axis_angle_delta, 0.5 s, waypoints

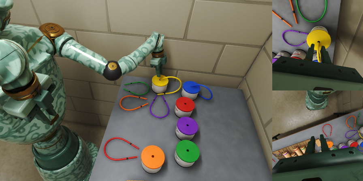R 344 -115 398, 0 9 -100, -10 99 9, 18. L 521 486 132, 21 -4 -98, 14 99 -2, 23. Camera 677 -288 805, -25 64 -73, 93 37 0

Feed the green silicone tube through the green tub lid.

right position: 0.0 0.0 0.0
left position: -8.6 -1.8 -1.7; rotation: -0.28 0.56 0.78 27.0
